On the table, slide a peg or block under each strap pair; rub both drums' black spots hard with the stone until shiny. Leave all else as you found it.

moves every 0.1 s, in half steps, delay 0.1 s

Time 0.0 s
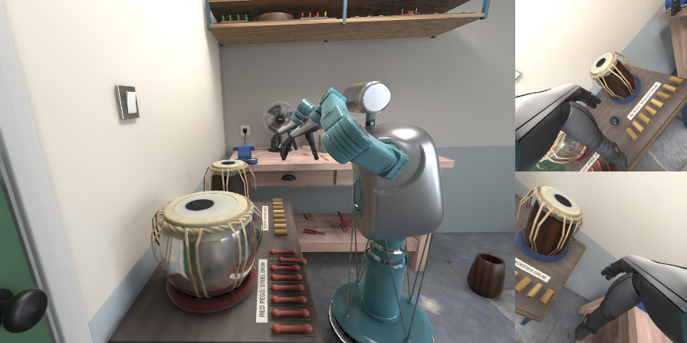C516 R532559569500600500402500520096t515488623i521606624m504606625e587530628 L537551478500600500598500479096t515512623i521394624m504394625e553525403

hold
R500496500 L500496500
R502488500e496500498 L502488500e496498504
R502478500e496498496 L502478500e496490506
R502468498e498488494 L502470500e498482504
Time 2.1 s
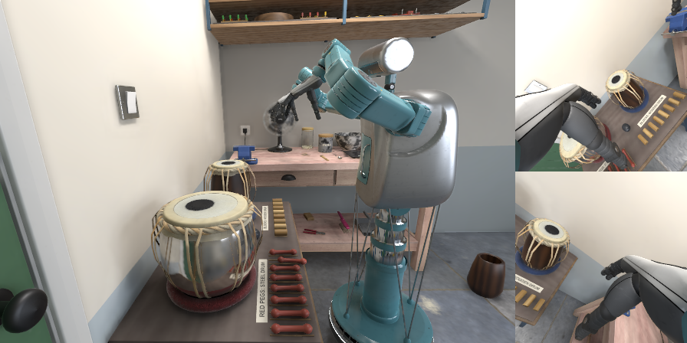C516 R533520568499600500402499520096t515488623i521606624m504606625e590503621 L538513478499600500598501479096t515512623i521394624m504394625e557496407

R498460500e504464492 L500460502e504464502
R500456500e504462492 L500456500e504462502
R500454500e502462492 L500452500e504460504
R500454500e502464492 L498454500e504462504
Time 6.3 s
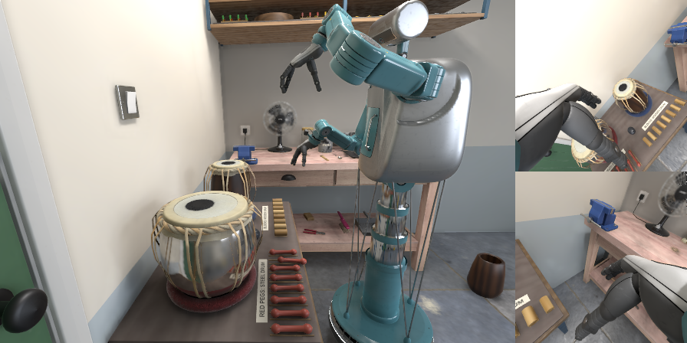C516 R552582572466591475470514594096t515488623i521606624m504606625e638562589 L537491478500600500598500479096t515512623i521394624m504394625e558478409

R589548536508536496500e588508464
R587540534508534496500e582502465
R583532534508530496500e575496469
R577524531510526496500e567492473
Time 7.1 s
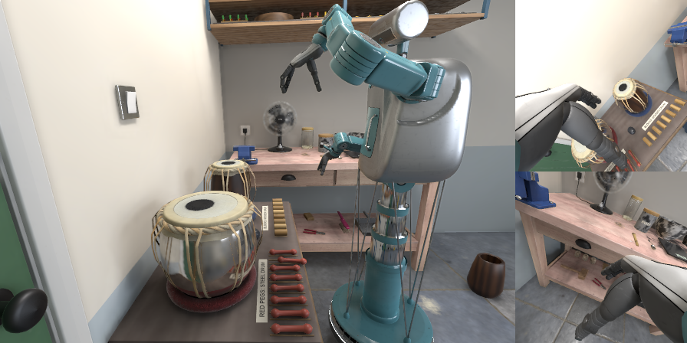C516 R587597588465594503515503599096t515488623i521606624m504606625e672561576 L537491478500600500598500479096t515512623i521394624m504394625e558478409

R528504511504508498500e518494491
R514502507504504498500
hold
hold
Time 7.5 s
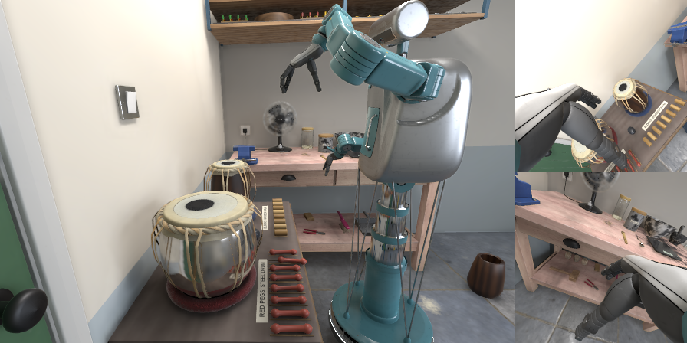C516 R592598590466594507520500598096t515488623i521606624m504606625e675560575 L537491478500600500598500479096t515512623i521394624m504394625e558478409

hold
hold
L496504504
L492510506502498500500
L488518509504496500500e492520508
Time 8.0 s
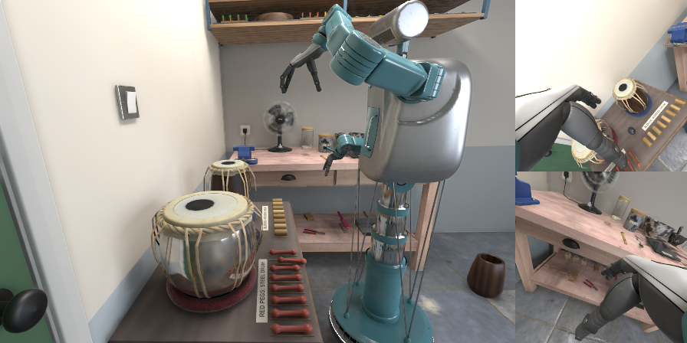C516 R592598590467594507520500598096t515488623i521606624m504606625e674561575 L537492479500600500598500479096t515512623i521394624m504394625e557479409

L483524513506494500500e489530514
L479530517506492500500e487534513
L475538521508490502500e487540517
L473546525510488502500e487550517
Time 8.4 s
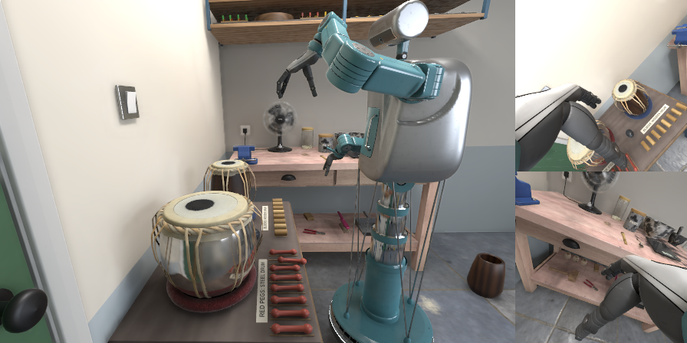C516 R592598590467594507520500598096t515488623i521606624m504606625e674560575 L534496481500600504599500483096t515512623i521394624m504394625e556484411

L471554527512486501500e489556522
L471558527512484501500e491564522
L471566529514482501500e493576528
L475574529516480501500e499584526
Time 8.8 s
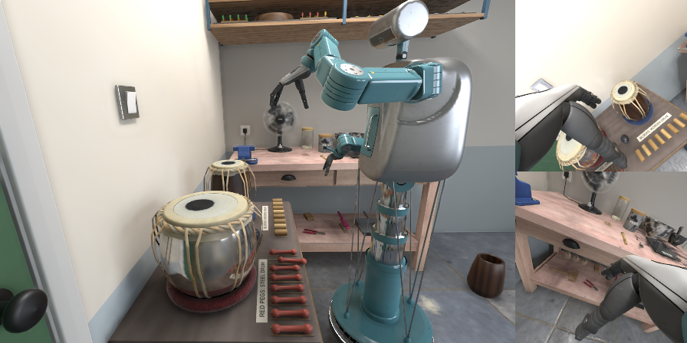C516 R592598590467594507520500598096t515488623i521606624m504606625e674560575 L528507487499599511600502493096t515512623i521394624m504394625e553495416

L477580527518478499500e509588524
L481584525518476499500e517594525
L487588523518474499500e525598527
L493594520518470499500e535602526
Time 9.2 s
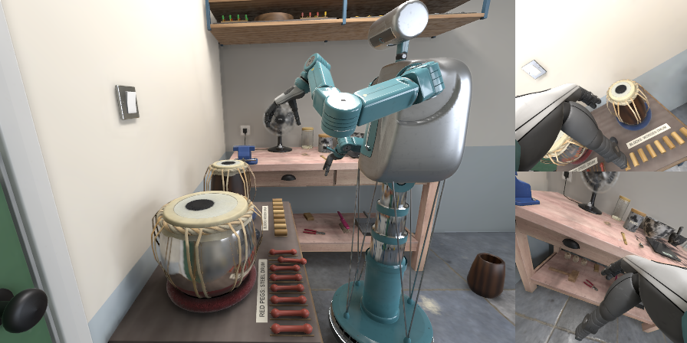C516 R592598590467594507520500598096t515488623i521606624m504606625e674560575 L522525494497597524599501511096t515512623i521394624m504394625e556519422

L497596514518468499500e547602524
L506598506518466497500e557602522
L512598499518462497500e569598521
L520598493514460497500e579592519
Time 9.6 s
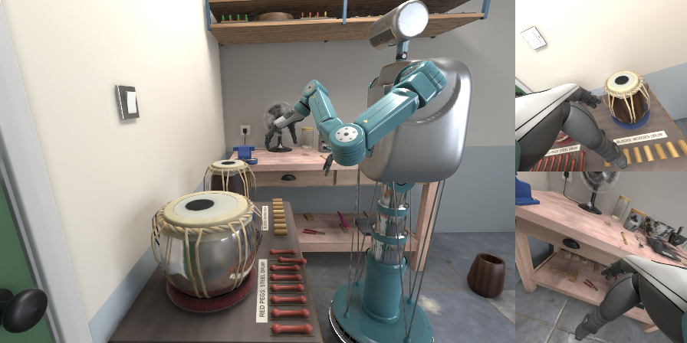C516 R592598590467594507520500598096t515488623i521606624m504606625e674560575 L522543496493594535595496531096t515512623i521394624m504394625e564535426

L529598485512460497500e587584520
L535596477510458496500e595578516
L541592470508456498500e601568516
L548586462504456498500e605558514
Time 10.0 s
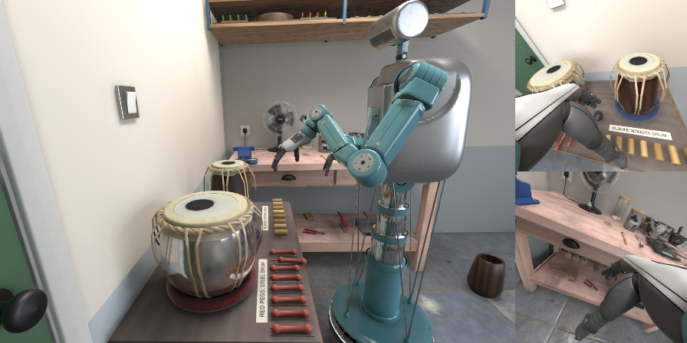C516 R592598590467594507520500598096t515488623i521606624m504606625e674560575 L528565493483590541579488560096t515512623i521394624m504394625e587556431

L556582458500458496500e607548515
L560576455498460496500e606536512
L562568451494460498500e604526510
L564560449492462498500e600518510
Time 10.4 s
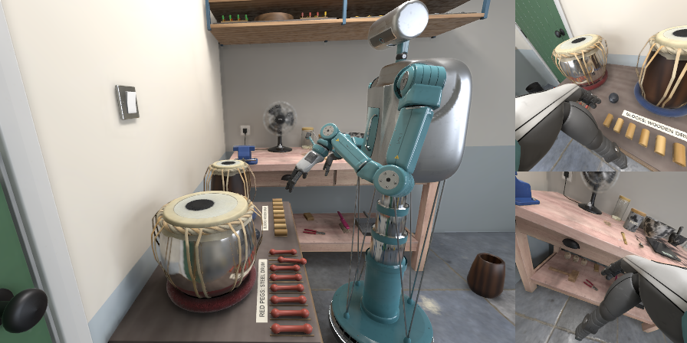C516 R592598590467594507520500598096t515488623i521606624m504606625e674560575 L539582484474590535558486580096t515512623i521394624m504394625e609564433

L566552451490466498500e594510510
L564544451490470498500e588504510
L560536453490474498500e580500509
L556528458488476497500e568496509
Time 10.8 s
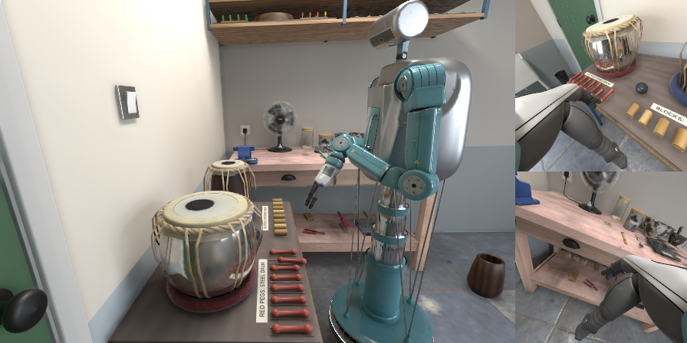C516 R592598590467594507520500598096t515488623i521606624m504606625e674561575 L553592473468592522537491592096t515512623i521394624m504394625e628565435

L550522464488480499500e558492506
L543516470490484500500e550492506
L535512473492486500500e540494504
L527508481494490500500e528494503
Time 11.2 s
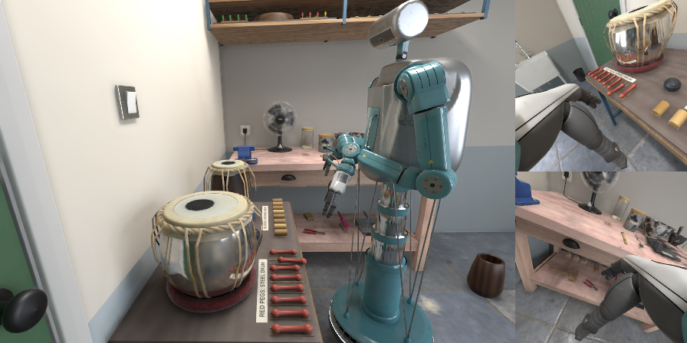C516 R592598590467594507520500598096t515488623i521606624m504606625e674561575 L563597465466594511524498597096t515512623i521394624m504394625e639564436

L516506489496494498500e518496503
hold
L502500498
hold
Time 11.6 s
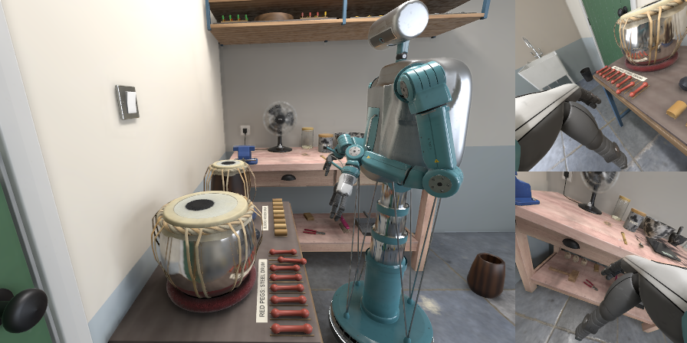C516 R592598590467594507520500598096t515488623i521606624m504606625e674560575 L566597462467594507520500598096t515512623i521394624m504394625e641563436

L500500500
hold
B501501501
B505507505
B511519513
B518531522
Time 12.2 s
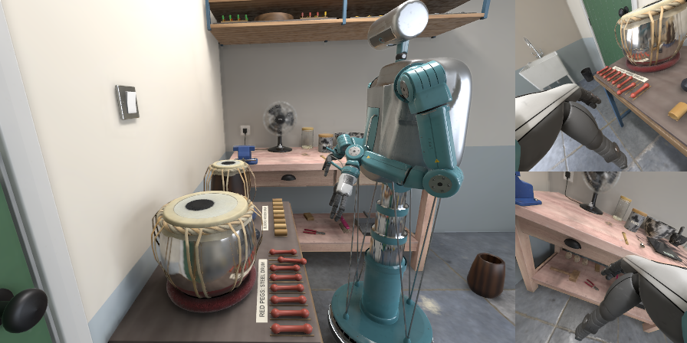C516 R590598588466594507519500598096t515488623i521606624m504606625e673560574 L565597460467594506519500598096t515512623i521394624m504394625e640563435

B524541529
B528548533
B530551535
B529551535
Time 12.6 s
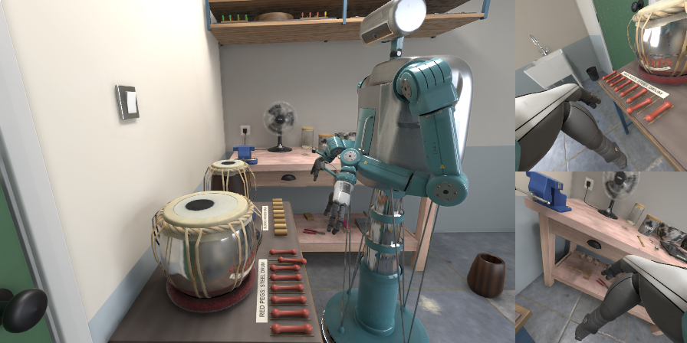C516 R565598563466594503509500600096t515488623i521606624m504606625e648560557 L553597433466594503509500600096t515512623i521394624m504394625e631563416

B527547532
B523539527
B517529521
B510517513
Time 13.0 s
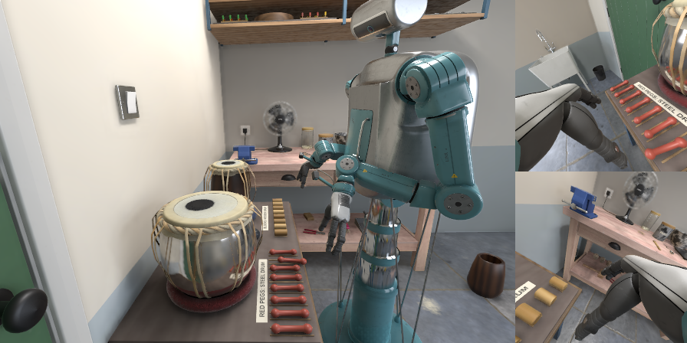C516 R546598540466594501500499600096t515488623i521606624m504606625e630560542 L546598410466594501501500600096t515512623i521394624m504394625e625563399

hold
hold
hold
hold
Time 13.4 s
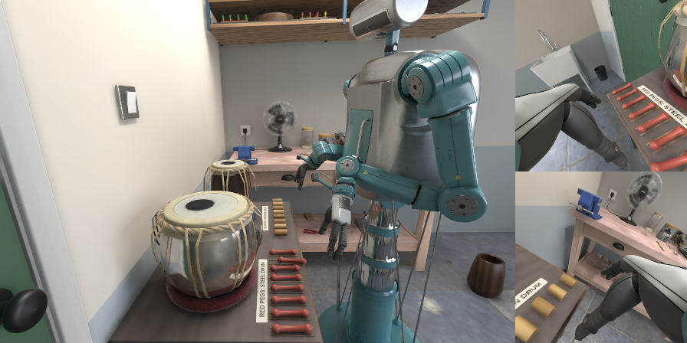C516 R546598539466594500500500600096t515488623i521606624m504606625e629560541 L546597409466594500500500600096t515512623i521394624m504394625e625563398

hold
hold
hold
hold
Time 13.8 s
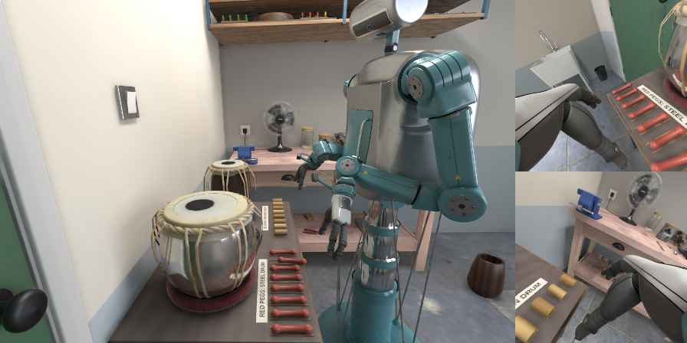C516 R545598538466594500500500600096t515488623i521606624m504606625e629560541 L546597409466594500500500600096t515512623i521394624m504394625e625563398

Ri499500500m500490500
Ri497500500m500466493
Ri495500500m501445471
Ri495500500m502452457
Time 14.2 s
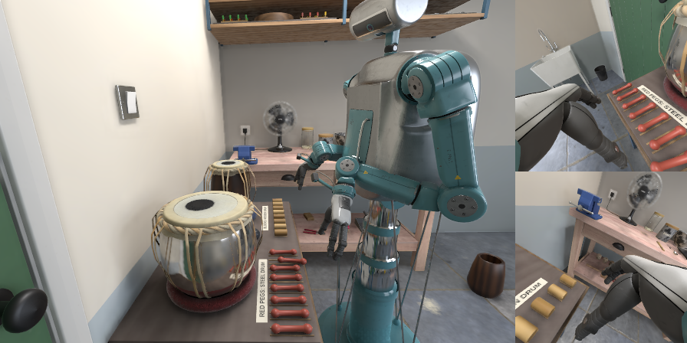C516 R545598538466594500500500600084t515488623i518605624m504569616e629560541 L546597408466594500500500600096t515512623i521394624m504394625e625563398

Rm502475462
hold
Rm500498493
Rm500499495
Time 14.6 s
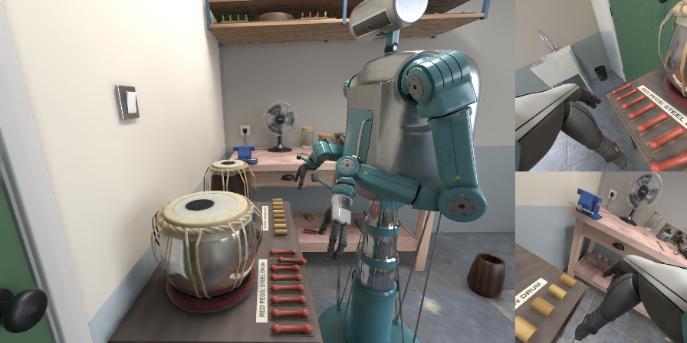C516 R545598538466594500500500600072t515488623i515605624m506544578e629560541 L546597408466594500500500600096t515512623i521394624m504394625e625563398

hold
hold
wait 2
Li499500500m500510500
Li497500500m500534493
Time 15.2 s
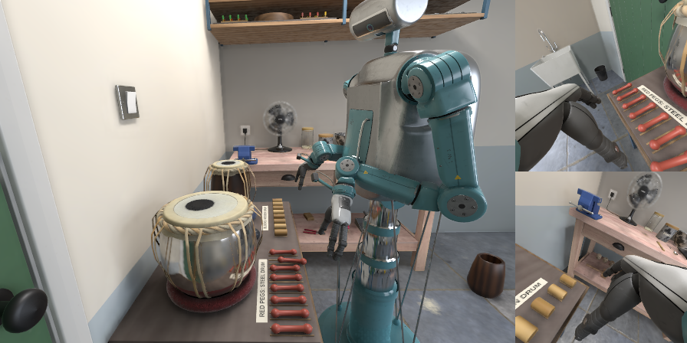C516 R545598538466594500500500600072t515488623i515605624m506543574e629560541 L546597408466594500500500600096t515512623i521394624m504394625e625563398

Li495500500m501554471
Li495500500m502548457
Lm502525463
hold
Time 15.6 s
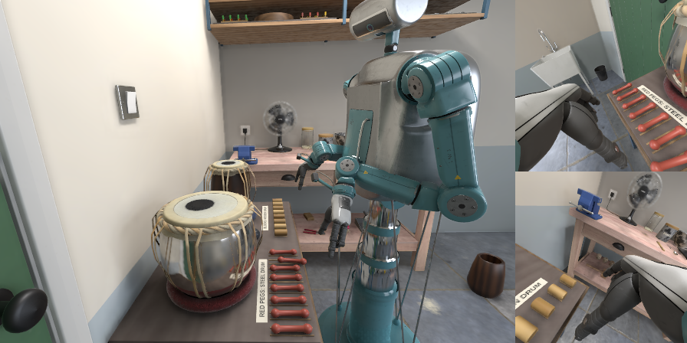C516 R545598538466594500500500600072t515488623i515605624m506543574e629560541 L546597408466594500500500600073t515512623i516395624m506453590e625563398

Lm500503492
Lm500501494
hold
hold
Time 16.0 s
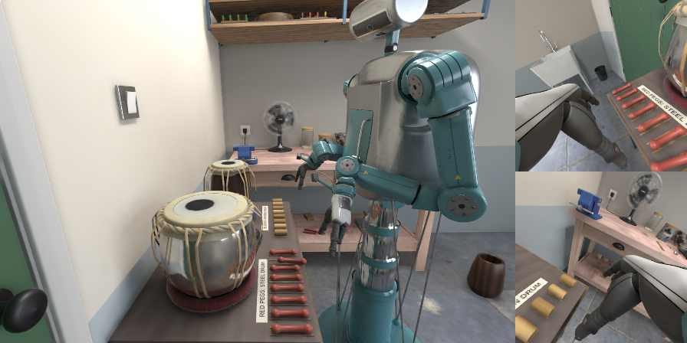C516 R545598538466594500500500600072t515488623i515605624m506543574e629560541 L546597408466594500500500600071t515512623i515395624m506457577e625563398

hold
R495500503t500505502i500490502 L497500503t500495502i500510502
R492500506498500500500t500510502i500484502 L494500507500502500500t500490502i500516502
R487502509t500511501i500485501 L492502508t500489501i500515501
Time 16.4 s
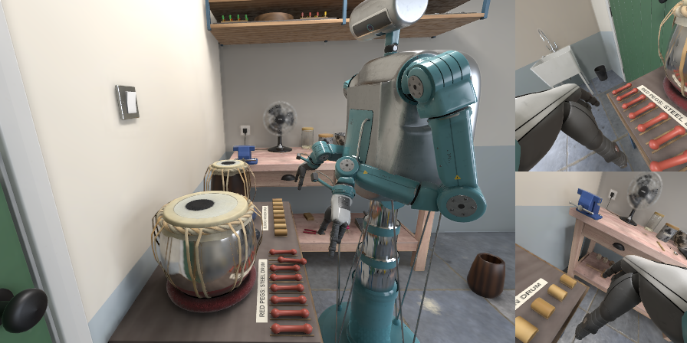C516 R545598539466594500500500600066t515490624i515599625m506543574e629561541 L545597409466594500500500600066t515510624i515401625m506457574e624563398

R484502513498500501500t500512500i500489500 L491502510498502500500t500488500i500511500
R481504516496500501500t500510500i500489500 L488502514498504500500t500490500i500511500
R481506518t500510500i500489500 L486504515t500490500i500511500
R477508517496502499500t500511500i500489500 L485506517500504502500t500489500i500511500
